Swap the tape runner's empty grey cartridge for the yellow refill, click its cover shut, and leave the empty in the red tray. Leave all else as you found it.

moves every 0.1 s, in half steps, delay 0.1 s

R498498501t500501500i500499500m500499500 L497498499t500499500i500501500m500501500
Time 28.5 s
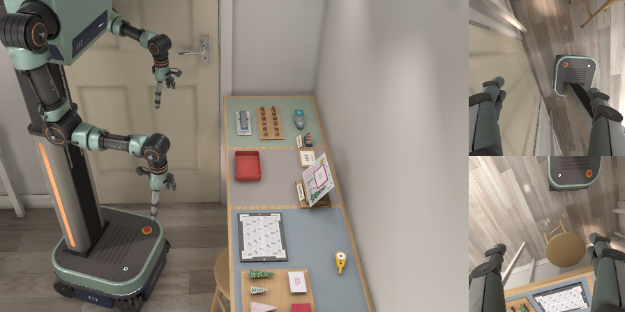C541 R444802533500600500528500596126t500425646i512574647m488574647e368742556 L431796680500600500472500404126t500575645i512426647m488426647e364721720

R508490508505506498500t500505500i500495500m500495500 L517494499500506500500t500491500i500509500m500509500
R522478521514514496500 L546486499500514500500t500488500i500512500m500512500
R540466535522524495500t500504500i500496500m500496500 L578478503500524500500t500489500i500511500m500511500
R555458550530534493500t500504500i500496500m500496500 L604470507500532500500t500492500i500511500m500511500
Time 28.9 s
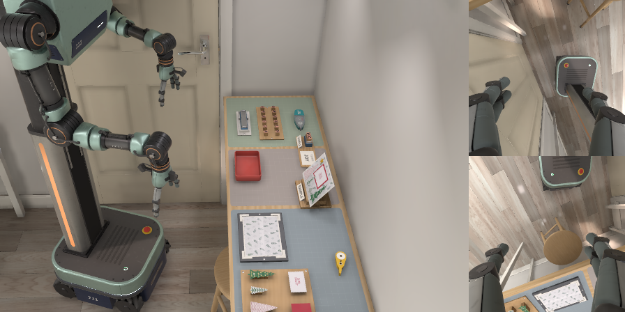C541 R447799537502600507535493593122t500430646i512569647m488569647e369741555 L438794680500600500465500406112t500565646i512436647m488436647e368723720

R565452557535538495500i500496500m500496500 L619466513500538500500t500493500i500511500m500511500
R569446561540540496500t500503500i500496500m500496500 L627462520500542500500t500494500i500511500m500511500
R570442563543542498500t500503500i500496500m500496500 L624460528500542500500t500494500i500511500m500511500
R567442562545540502500i500496500m500496500 L620460534501542497500t500494500i500511500m500511500
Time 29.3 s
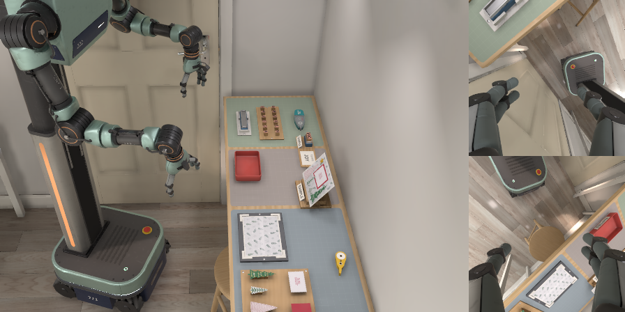C541 R463788550511594531559468574112t500434646i512564647m488564647e378739554 L465786684499600500439499421090t500556646i512449647m488449647e390728720

R567442562544538505500t500503499i500497499m500497499 L617460542501542497500t500493500i500504500m500504500
R567444562544536507500t500503499i500497499m500497499 L611462549500540500500t500492500i500504500m500504500
R569444566545536508500t500503500i500496500m500496500 L611460558500542500500t500491500i500503500m500503500
R568444564547534512500t500504500i500495500m500495500 L607462564501542497500t500498500i500504500m500504500
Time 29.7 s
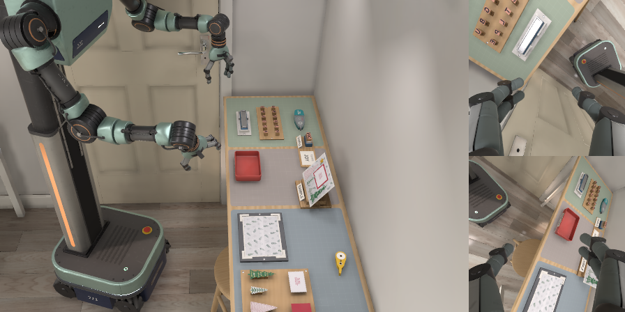C541 R478776565520580556578452540104t500438645i512559646m488559646e389736553 L491778693499600500418499443074t500548646i512457647m488457647e412725717

R566446560548532514500t500504500i500495500m500495500 L603462568501542497500t500486498i500515498m500515498
R562450556543526514500t500504500i500495500m500495500 L594464570501538497500t500498500i500501500m500501500
R549458546536520512500t500503500i500495500m500495500 L576468563501532497500t500498500i500499500m500499500
R535468535528516509500t500503500i500495500m500495500 L553476551502526499500t500503500i500494500m500494500
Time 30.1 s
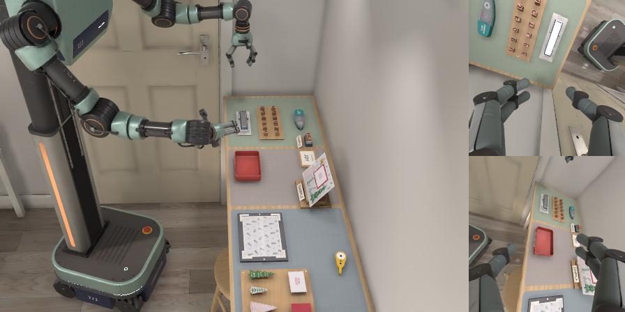C541 R495763580528559576589455503093t500443645i512553647m488553647e401729554 L515770710500600499404499472061t500541646i512462647m488462647e435716712

R521478522518510505500t500504500i500495500m500495500 L532484532502518499500
R505488507507504501500t500504500i500495500m500495500 L509492511i500498500m500498500
R497496499t500504500i500495500m500495500
Rt500504500i500495500m500495500
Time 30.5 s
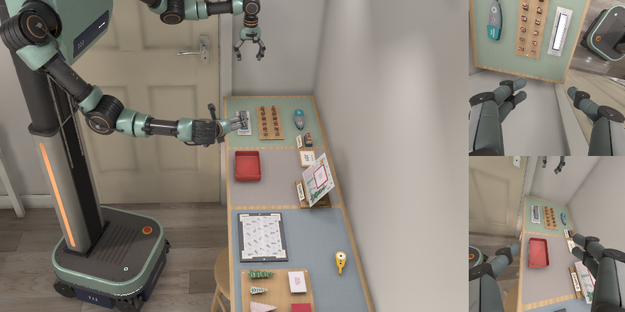C541 R498760583530553579590457495082t500447645i512547646m488547646e403728554 L520768714499600499402499480065t500542645i512459646m488459646e440713711

Rt500504500i500495500m500495500
Rt500504500i500495500m500495500
Rt500504500i500495500m500495500
R495498498t500504500i500495500m500495500 L497496497
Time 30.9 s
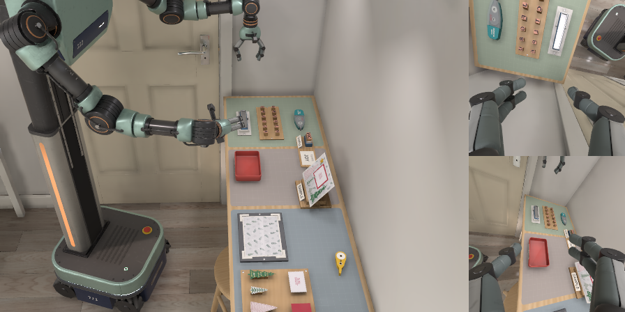C541 R498761583530553579590457495073t500451645i512542646m488542646e403728554 L520768714500600500402500480065t500542645i512459646m488459646e440713711

Rt500504500i500495500m500495500
Rt500504500i500495500m500495500
Rt500505500i500495500m500495500
Rt500505500i500495500m500495500
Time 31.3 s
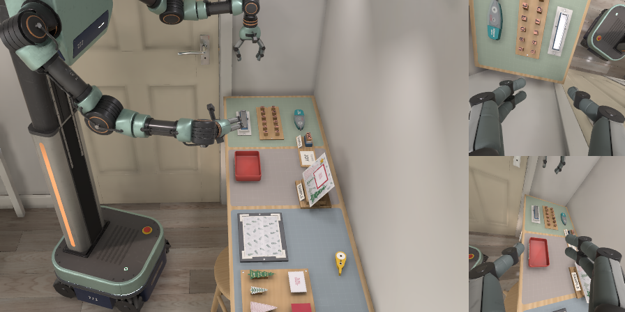C541 R498761583530553579590457495063t500456645i512536646m488536646e402728554 L520768714500600500402500480065t500542645i512459646m488459646e440713711

Rt500505500i500495500m500495500 B501501498
Rt500505500i500495500m500495500 L497496499 B506507489
Rt500505500i500495500m500495500 B515517473
Rt500505500i500495500m500495500 B524528457
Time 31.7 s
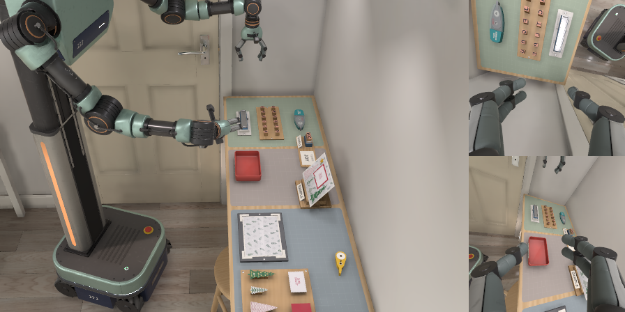C541 R498760580532553579590457493051t500462645i512531647m488531647e403728555 L523767711500600500402500482065t500542645i512459646m488459646e442713710

Rt500505500i500495500m500495500 B531535445
Rt500505500i500495500m500495500 B535539438
Rt500505500i500495500m500495500 L503502501500500500500 B536539437
R495496498t500505500i500495500m500495500 B533537441
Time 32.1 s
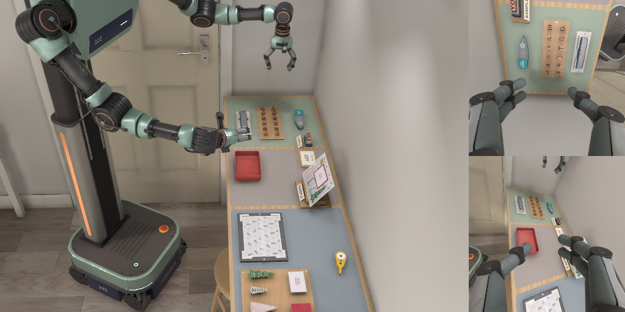C541 R509761568545553572587457477040t500468645i512525647m488525647e408728557 L556769692500600500400500500065t500542645i512459646m488459646e472713705

Rt500505500i500495500m500495500 B527529452
Rt500505500i500495500m500495500 B517519467
Rt500505500i500495500m500495500 B507508485
Rt500505500i500495500m500495500
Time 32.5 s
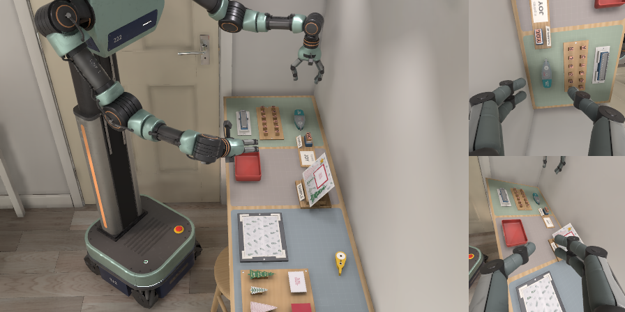C541 R514761556553553566584457466028t500474645i512519647m488519647e413729560 L577769673499600500401499513065t500542645i512459646m488459646e498713697

Rt500505500i500495500m500495500
Rt500505500i500495500m500495500 L495496502
Rt500505500i500495500m500495500
Rt500505500i500496500m500496500
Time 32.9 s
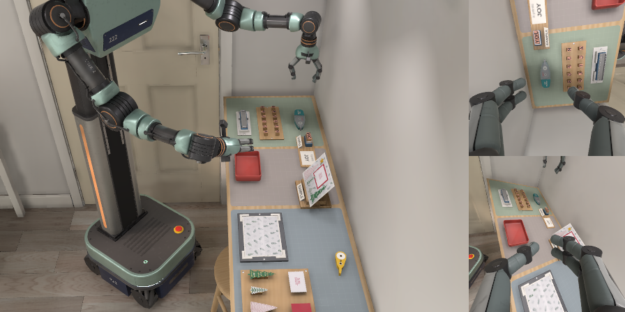C541 R512760556554553566584457466015t500481645i512513647m488513647e413728560 L575768674500600500401500513065t500542645i512459646m488459646e499713696

Rt500505500
Rt500505500
R491496500t500505500
Rt500504499i500496499m500496499 L492494501
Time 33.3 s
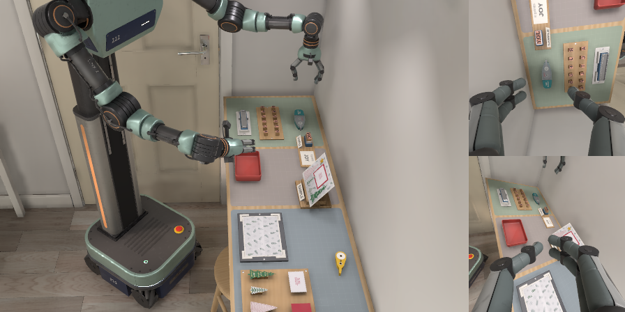C541 R513761556554553566584457466007t500486645i512510647m488510647e414728560 L576768674500600500401500512065t500542645i512459646m488459646e499713696

Rt500501500i500499500m500499500 L496496500
R500502500t500501500i500501500m500501500 L499502498
R500512500e505510498 L499512498e504512494
R498522501i500501500m500501500e504524498 L497522499e503526497
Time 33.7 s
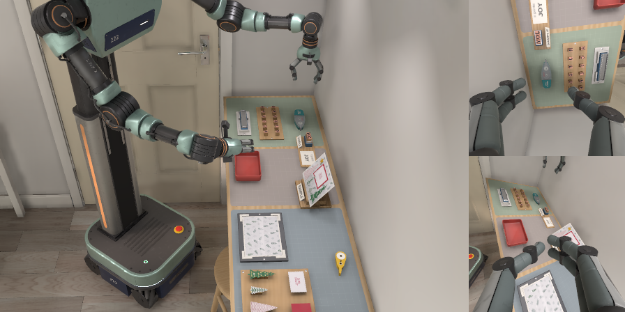C541 R513762556554553566584457466004t500489645i512510646m488510646e414729560 L576769674500600500401500512065t500542645i512459646m488459646e499714696

R496532500e502536499 L496530500e501536497
R496538500e503538497 L496538500e502540495
R496550500e503540497 L496548500e501544493
R497550499e503538497 L497548499e501542493
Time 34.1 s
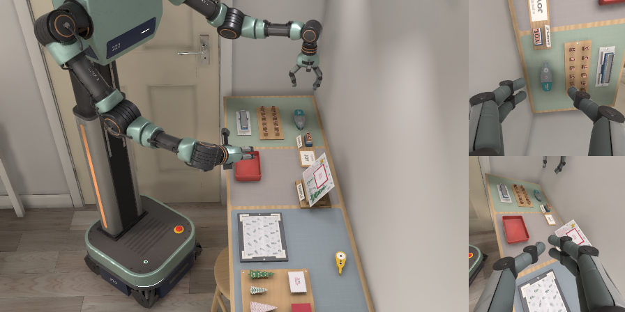C541 R513770556554553566584457466004t500489645i512510646m488510646e414735560 L576777674500600500401500512065t500542645i512459646m488459646e499721696

R497542499e503538497 L497542499e502540495
R497538499e503538497 L496538500e502540495
R496534500e504538498 L496534500e503540497
R496536500e504538498 L496536500e503540497
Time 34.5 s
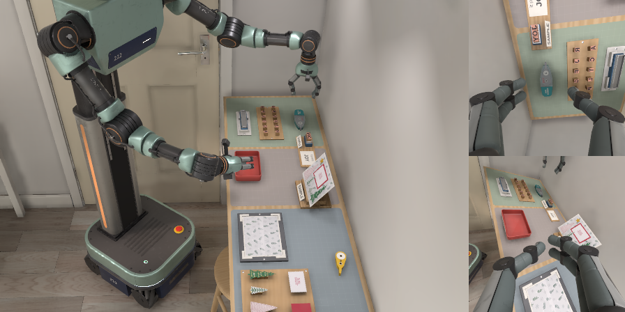C541 R513780556554553566584457466004t500489645i512510646m488510646e414744560 L576788674500600500401500512065t500542645i512459646m488459646e499730696

R497538499e504536498 L497536499e502538495
R497538499e504536498 L497536499e502538495
R497534499e504538498 L497532499e503538497
R496536502e504540498 L496536500e503540497
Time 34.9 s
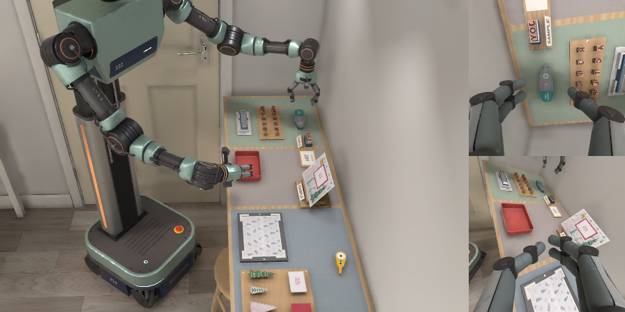C541 R513790556554553566584457466004t500489645i512510646m488510646e414756560 L576797674500600500401500512065t500542645i512459646m488459646e499741696

R496538502e504538498 L496536502e503540497
R498538501e504538498 L498538501e502540495
R497540499e503538497 L497538499e502540495
R497540499e503538497 L497538499e502540495
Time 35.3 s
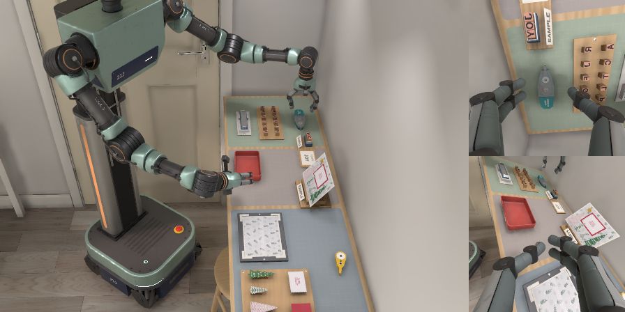C541 R513797556554553566584457466004t500489645i512510646m488510646e414762560 L576805674500600500401500512065t500542645i512459646m488459646e499748696

R496538500e501540497 L496538500e503542497
R497536499e504538498 L497536499e503540497
R497538499e504538498 L496536500e502540495
R497534499e504538498 L497534499e503540497
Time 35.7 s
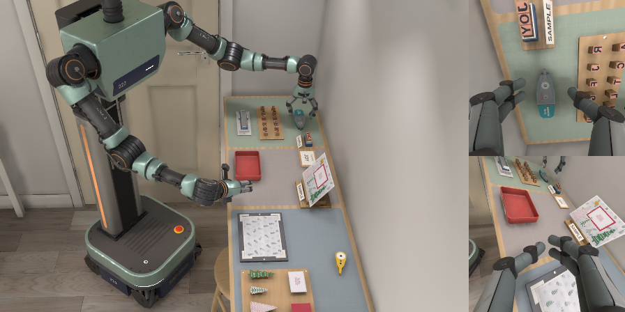C541 R513807556554553566584457466004t500489645i512510646m488510646e414771560 L576814674500600500401500512065t500542645i512459646m488459646e499757696

R496524500e502536499 L497522499e504536498
R496512502e502522499 L498510501e504522498
R498502501
hold
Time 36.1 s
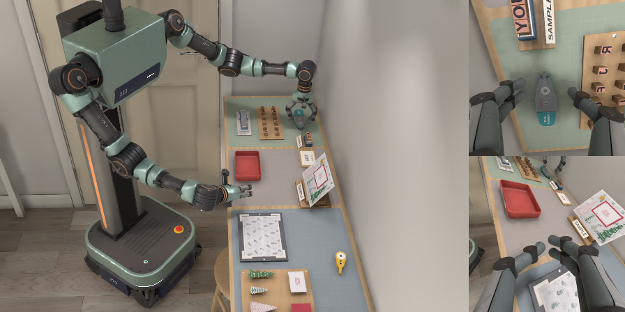C541 R513811556554553566584457466004t500489645i512510646m488510646e414779560 L576819674500600500401500513065t500542645i512459646m488459646e499764696

hold
hold
L498500514500498500500t500497500i500503500m500503500
L500502530500494500500t500495500
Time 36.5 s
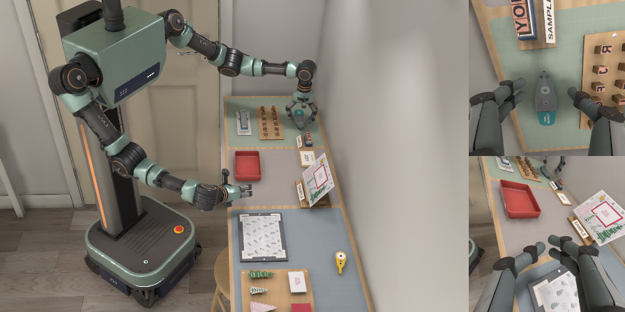C541 R513811556554553566584457466004t500489645i512510646m488510646e414779560 L576819675500600500401500512065t500541645i512460647m488460647e499764697

L502504543500490500500t500483498i500513499m500513499
L503508547500490500500t500495500i500504500m500504500
L502516543500492500500t500503500i500499500m500499500
L500522529500494500500
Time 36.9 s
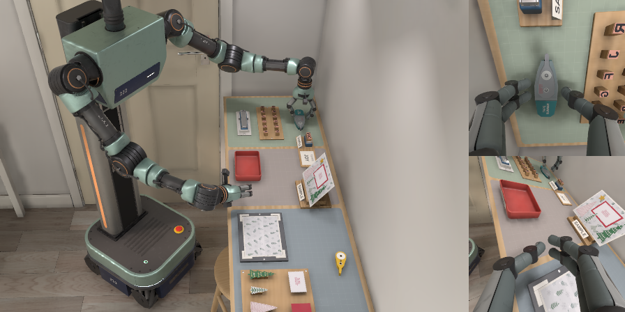C541 R513811556554553566584457466004t500489645i512510646m488510646e414779560 L577821683500600500400500506048t500532645i512467646m488467646e499762700

L498522516
L498522505
L498516501
L497510499
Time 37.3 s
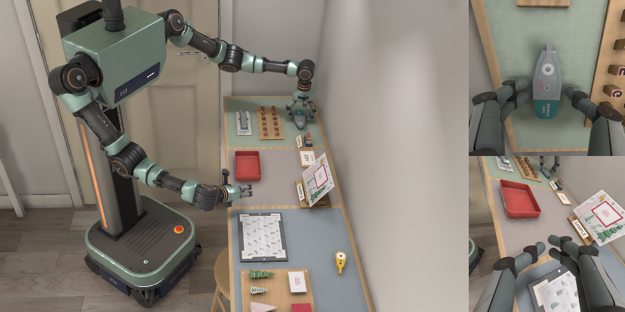C541 R513811556554553566584457466004t500489645i512510646m488510646e414779560 L578827687500600500400500504058t500538645i512463646m488463646e499762700

hold
hold
hold
hold
L496496502501498497500t500496500i500504500m500504500
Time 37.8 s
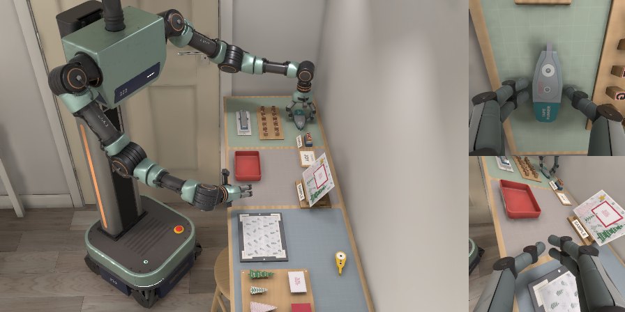C541 R513811556554553566584457466004t500489645i512510646m488510646e414779560 L577827686500600500400500504058t500538645i512463646m488463646e499762700

L497496503t500495500i500505500m500505500
hold
Lt500495500i500505500m500505500
Lt500496500i500505500m500505500
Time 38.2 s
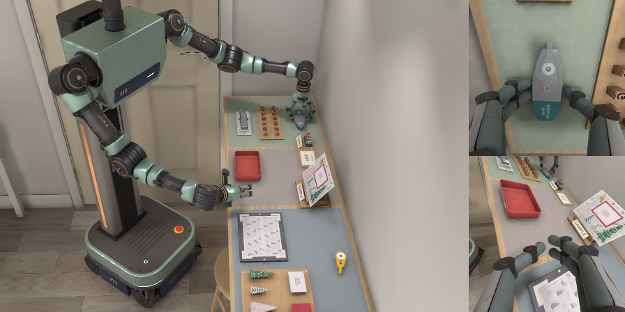C541 R513811556554553566584457466004t500489645i512510646m488510646e414779560 L577827687501600500400501503049t500534645i512467646m488467646e498763701

Lt500496500i500505500m500505500
Lt500499500i500505500m500505500
Lt500493499i500505499m500505499
L497492499t500479494i500514496m500514496
L497488499t500466486i500524492m500524492
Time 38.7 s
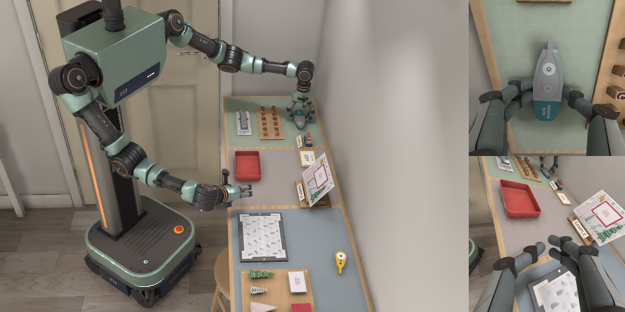C541 R513811556554553566584457466004t500489645i512510646m488510646e414779560 L578827687501600500400501503042t500531645i512472647m488472647e499763701

L496482502t500465484i500526491m500526491
L496478502t500464484i500528490m500528490
L496484500
L497492499t500466485m500529490
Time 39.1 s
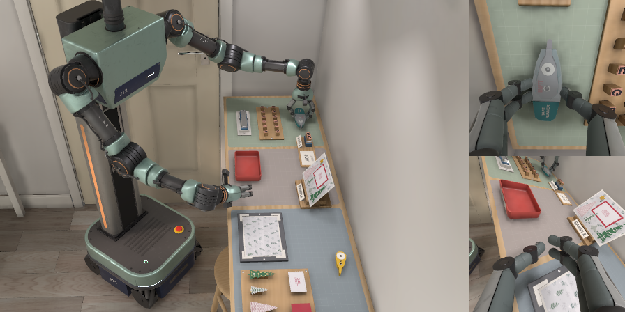C541 R513811556554553566584457466004t500489645i512510646m488510646e414779560 L577824687501600500400501503039t500528645i512472646m488472646e499762702

hold
L497496499
L497492499
R499500503 L496468495500496500500
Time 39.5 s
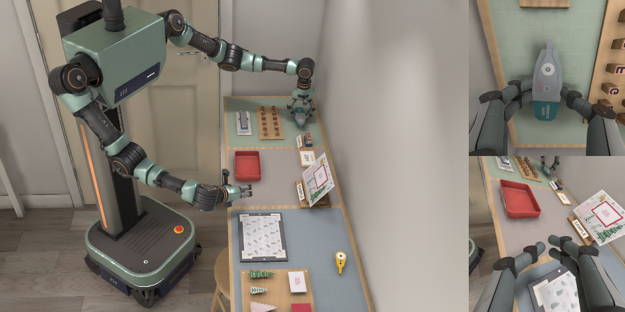C541 R513811556554553566584457466004t500489645i512510646m488510646e414779560 L578824687501600500400501503039t500528645i512472646m488472646e499762702

R502500504 L491442484500492500500
R504500505 L476434456500478500500
R504500505 L462442425500464500500
R504502505 L450470402500454500500
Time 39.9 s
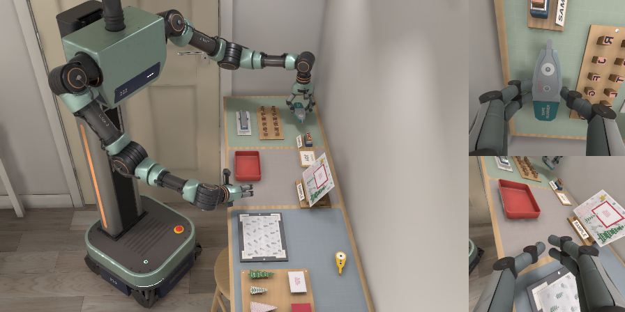C541 R514812557554553566584457466004t500489645i512510646m488510646e414779560 L574813680501600500400501490039t500528645i512472646m488472646e498761704

R505502507500502500500 L442492390498446501500
R506502508 L436504386498442501500
R508502508 L435506389500444500500
R509502509 L433506388500444500500
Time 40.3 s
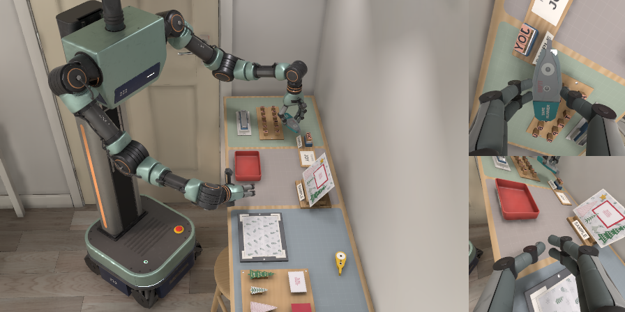C541 R516813558554553565584457466004t500489645i512510646m488510646e415778561 L562811656501600500412501452039t500528645i512472646m488472646e494770695

R508502508 L436504391498444501500
R508502508500502500500 L441506386496444500500
R509502509 L448504383496444495500
R509502509 L449504385497444497500
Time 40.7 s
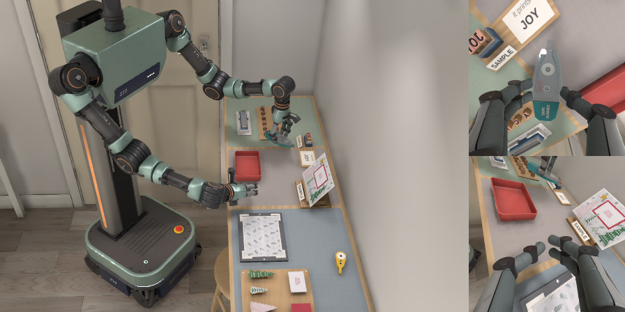C541 R519814560555553565583457465004t500489645i512510646m488510646e417777562 L549813631501600499440500420039t500528645i512472646m488472646e486779676

R509502509 L448506383498444501500
R508502508 L449506380500444504500
R508502508500502500500 L454506381502442504500
R505502507 L467506381501444502500
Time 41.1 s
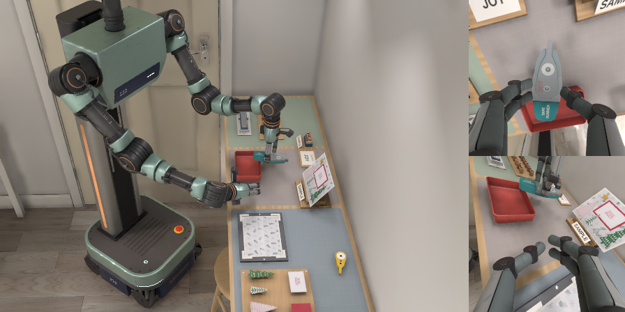C541 R521815562555553565583457465004t500489645i512510646m488510646e419776563 L538815605501600499479499402039t500528645i512472646m488472646e476781652

R505500507 L478506376501444502500
R505500507 L492504383500448500500
R505500507 L500506391497454499500
R503500507 L505520421497466499500
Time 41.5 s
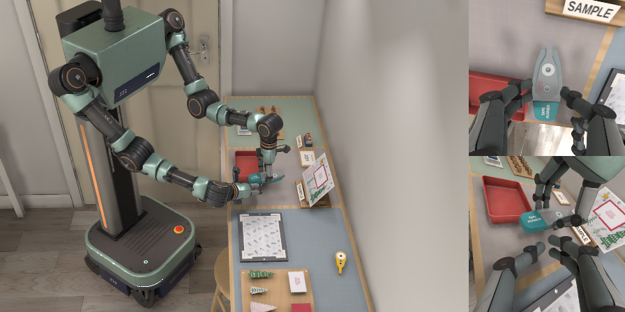C541 R522816563555553564583457464004t500489645i512510646m488510646e420775563 L534817579500600501520501402039t500528645i512472646m488472646e474771632

R503498507 L505530452498480501500
L502520479498490501500
R499498503
hold
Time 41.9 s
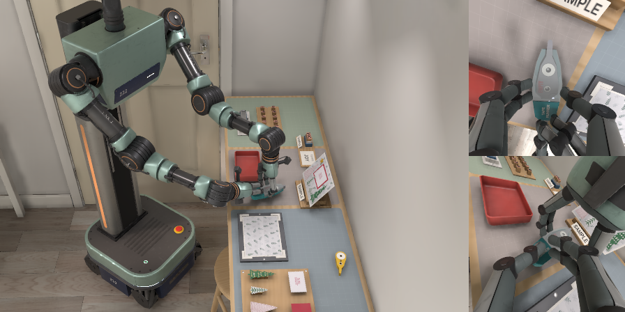C541 R524816564555553564583457464003t500489645i512510646m488510646e421775564 L535822569499600500533500406039t500528645i512472646m488472646e478763625

hold
L499498503499500498500
hold
hold
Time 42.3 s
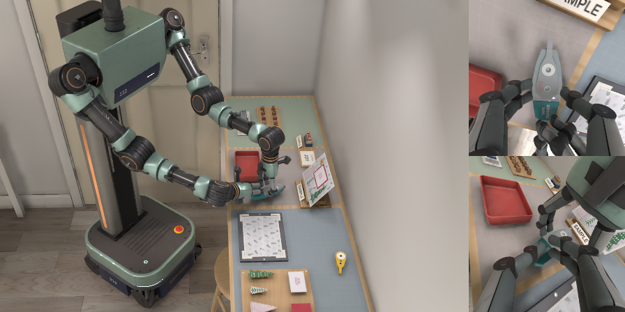C541 R523816564555553564583457464003t500489645i512510646m488510646e421775564 L535822569500600500533500406039t500528645i512472646m488472646e478763626

R499496503
hold
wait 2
R500506504 L497506503
R501514506500502500500 L495514504502502499500
